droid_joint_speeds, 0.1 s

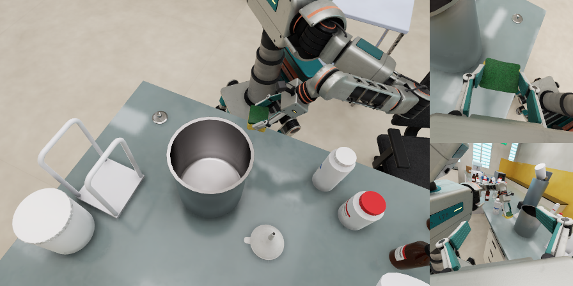R joints 67 27 -17 111 -82 94 -71, 377 -71 491, -30 94 -15, 84 33 42, 144. L joints 106 123 -83 140 -96 86 -36, 332 454 204, 53 -33 -78, -50 -86 2, 77. Torso joints 317. Camera 681 937 999, -18 -47 -86, -94 34 1

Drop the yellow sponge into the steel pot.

[0.01, 0.00, 0.00, 0.00, 0.00, 0.00, 0.00, 0.00, -0.07, -0.42, 0.66, -0.23, -0.18, 0.37, 0.61, 0.47, -0.002]
